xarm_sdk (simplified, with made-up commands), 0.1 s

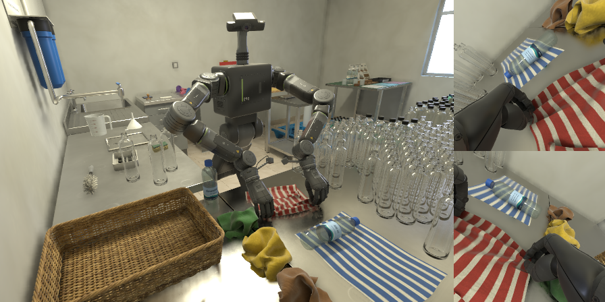R 455 -256 14, 6 13 -99, 97 -24 3, 0, tips 17 47 121, 22 58 126, 4 54 123, -12 52 121, -27 54 109. L 518 -57 14, 3 -1 -100, -97 24 -3, 0, tips 14 -51 119, 20 -56 125, 4 -52 123, -13 -50 122, -28 -52 109. Base. Camera 1023 -813 604, -77 52 -38, 57 82 -4
right.set_servo_cartesian([455.1, -255.5, 14.2, 178.3, -8.1, 76.4])
right.set_gripper_position(0)
right.move_thumb(16.9, 47.2, 120.8)
right.move_index(21.7, 58.3, 125.9)
right.move_middle(3.6, 53.6, 123.3)
right.move_ring(-12.0, 51.6, 121.1)
right.move_little(-27.2, 53.6, 109.4)
left.set_servo_cartesian([517.8, -57.1, 14.5, -178.4, -0.3, -103.6])
left.set_gripper_position(0)
left.move_thumb(13.7, -51.1, 119.2)
left.move_index(19.8, -55.6, 125.2)
left.move_middle(4.1, -51.9, 123.4)
left.move_ring(-12.7, -50.3, 121.5)
left.move_little(-27.8, -52.4, 109.4)
base.move(0.0, 0.0, 0.0)

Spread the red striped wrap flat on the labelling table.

right.set_servo_cartesian([453.9, -256.3, 10.5, 178.7, -8.1, 76.2])
right.move_thumb(18.1, 63.5, 112.3)
right.move_index(20.0, 41.2, 118.8)
right.move_middle(3.9, 50.1, 121.6)
right.move_ring(-12.1, 52.0, 121.3)
right.move_little(-27.3, 53.9, 109.4)
left.set_servo_cartesian([517.3, -55.9, 11.0, -178.6, -0.1, -103.6])
left.move_thumb(17.9, -63.4, 112.7)
left.move_index(19.6, -41.4, 119.4)
left.move_middle(4.4, -48.1, 121.6)
left.move_little(-27.7, -52.3, 109.4)
base.move(-0.1, 0.1, 0.0)
